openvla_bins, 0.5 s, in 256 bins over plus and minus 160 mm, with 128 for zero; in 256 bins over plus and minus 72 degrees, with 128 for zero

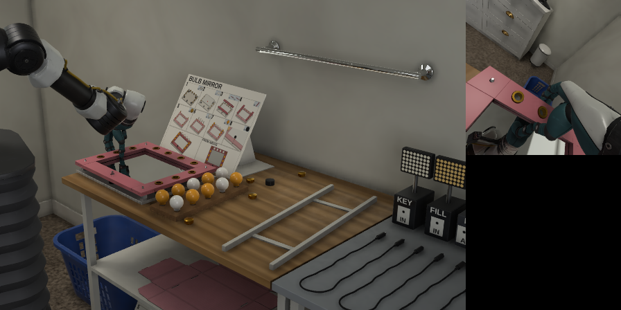R -407 -9 2223, 1 94 34, -67 -24 70, 43, tips 14 17 124, 24 75 125, 6 75 125, -10 43 56, -22 42 51. Base. Camera 779, -1 -94 -34

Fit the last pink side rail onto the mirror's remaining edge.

128 128 128 128 128 128 159 124 85 141 130 154 133 129 153 134 128 127 131 129 126 130 128 128 128
